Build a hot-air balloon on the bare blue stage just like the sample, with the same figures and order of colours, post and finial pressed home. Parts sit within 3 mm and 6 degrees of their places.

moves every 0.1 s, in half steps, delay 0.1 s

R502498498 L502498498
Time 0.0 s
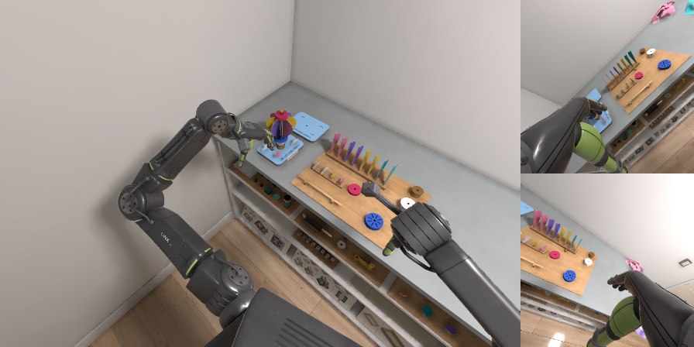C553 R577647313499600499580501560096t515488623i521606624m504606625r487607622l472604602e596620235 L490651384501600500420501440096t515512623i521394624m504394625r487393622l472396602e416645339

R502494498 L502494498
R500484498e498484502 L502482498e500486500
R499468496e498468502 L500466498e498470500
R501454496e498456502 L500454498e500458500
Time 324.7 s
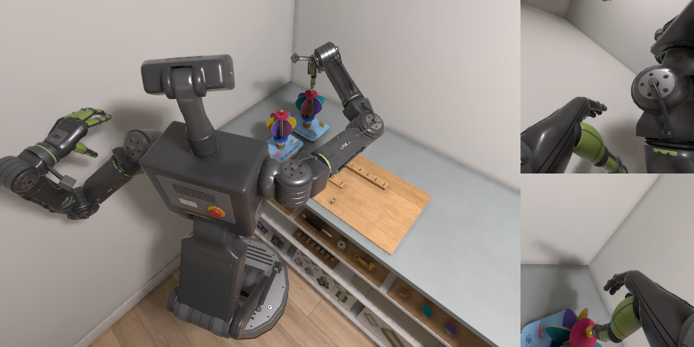C553 R547661497500599517504483598064t515507625i524586626m507586625r490540566l478539559e573642398 L379627384509571570460567438096t515512623i521394624m504394625r487393622l472396602e347677359

R502504498e504494497
R502504500
R502504500
R500506500
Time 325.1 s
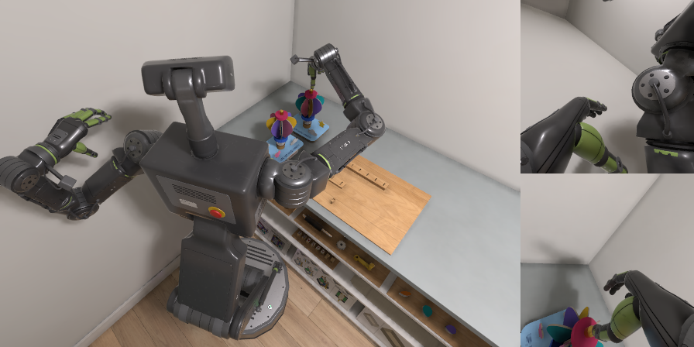C553 R547662497501599517504483598063t515508625i524586626m507586625r490540566l478539559e574641397 L379627384509571570460567437096t515512623i521394624m504394625r487393622l472396602e346677358

hold
hold
Rt501499499
hold
Rt501498500
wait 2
R502482500
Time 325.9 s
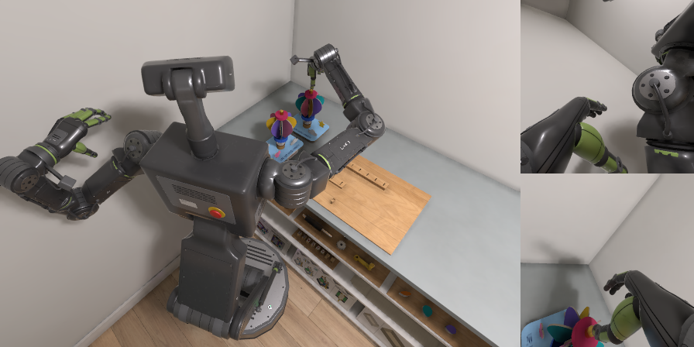C553 R546662497500599517504483598063t515508624i524586626m507586625r490540566l478539559e574641398 L379627384509571570460567438096t515512623i521394624m504394625r487393622l472396602e346677358

R502466500
R500468500
Rt500501500
hold
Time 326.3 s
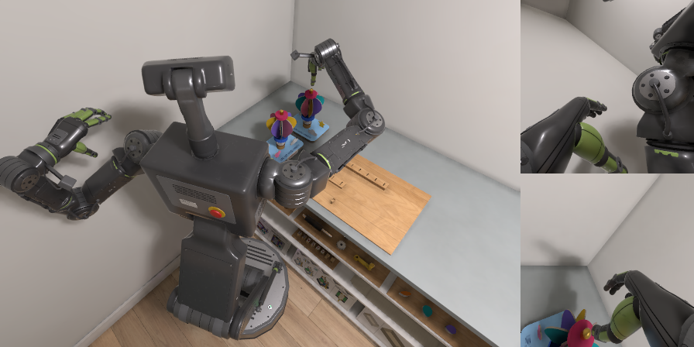C553 R547658497500599517504483598064t515507624i524586626m507586625r490540566l478539559e573639398 L379627384509571570460567437096t515512623i521394624m504394625r487393622l472396602e346677358

hold
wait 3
R497488480
R495476460
R490466439
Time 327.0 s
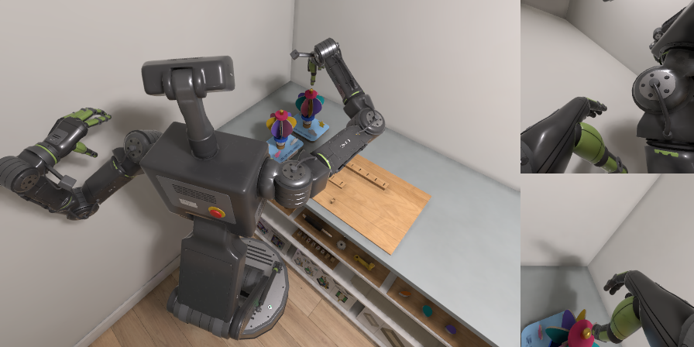C553 R546657496500599517504483598064t515507624i524586626m507586625r490540566l478539559e574639397 L379627384509571570460567437096t515512623i521394624m504394625r487393622l472396602e346677358

R485464421
R482468410
R481474406
R481480406e531488447
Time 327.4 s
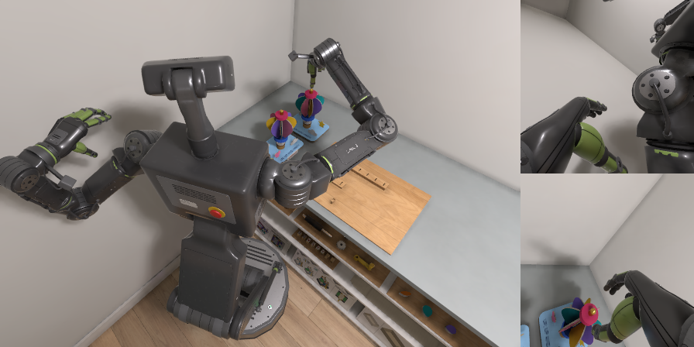C553 R543650480501598518504482598064t515507624i524586626m507586625r490540566l478539559e581637389 L379627384509571570460567438096t515512623i521394624m504394625r487393622l472396602e346677358

R482482410
R484484426
R488490445
R494494473
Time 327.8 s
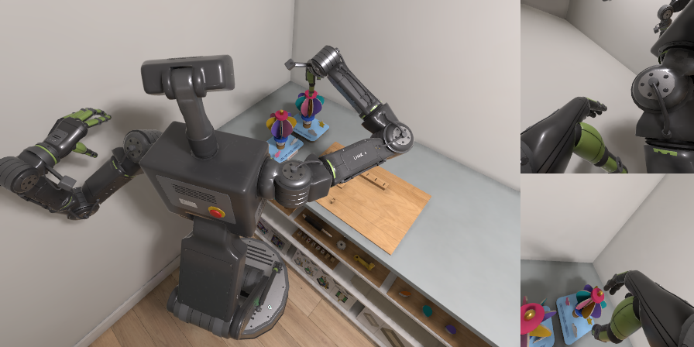C553 R539646461501598518504482598064t515507624i524586626m507586625r490540566l478539559e586636379 L379627384509571570460567438096t515512623i521394624m504394625r487393622l472396602e347677359

R499498492
hold
hold
hold
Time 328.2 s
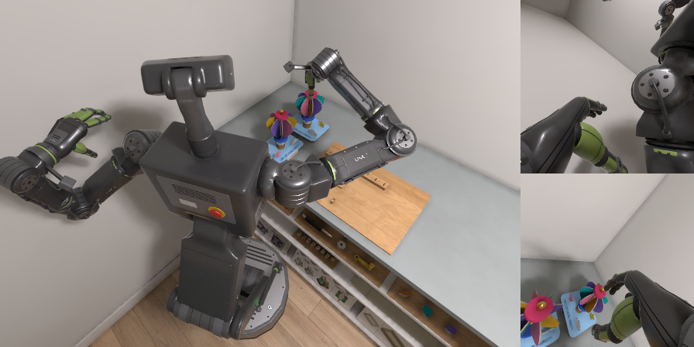C553 R539645458500598517504483598064t515507624i524586626m507586625r490540566l478539559e587635377 L379627384509571570460567438096t515512623i521394624m504394625r487393622l472396602e347677359

hold
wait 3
R500498502
hold
hold
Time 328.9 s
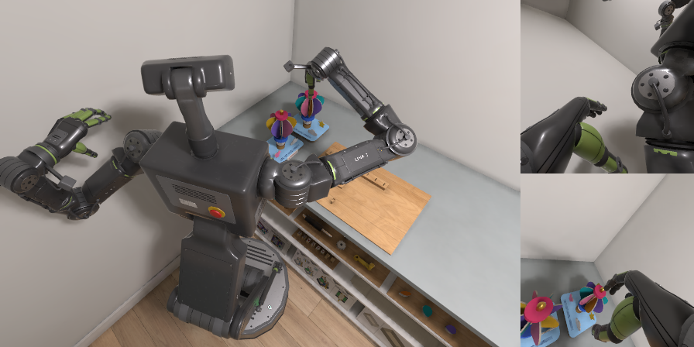C553 R538645458500599517504483598064t515507624i524586626m507586625r490540566l478539559e587635377 L379627384509571570460567438096t515512623i521394624m504394625r487393622l472396602e347677359

R500500502
hold
hold
hold
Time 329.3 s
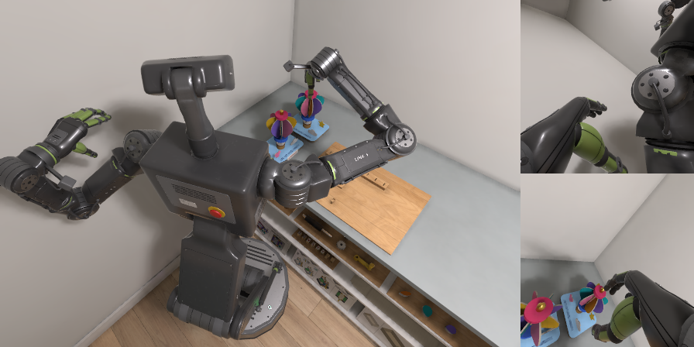C553 R538645458500599517504483598064t515507624i524586626m507586625r490540566l478539559e587635378 L379627384509571570460567438096t515512623i521394624m504394625r487393622l472396602e347677359

hold
hold
hold
hold
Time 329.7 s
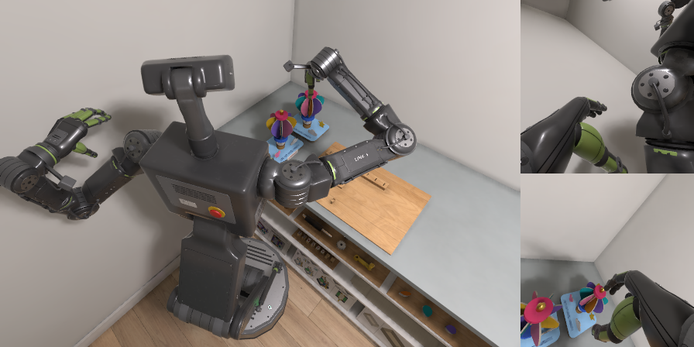C553 R538645458500599517504483598064t515507624i524586626m507586625r490540566l478539559e587635378 L379627384509571570460567438096t515512623i521394624m504394625r487393622l472396602e347677359

done
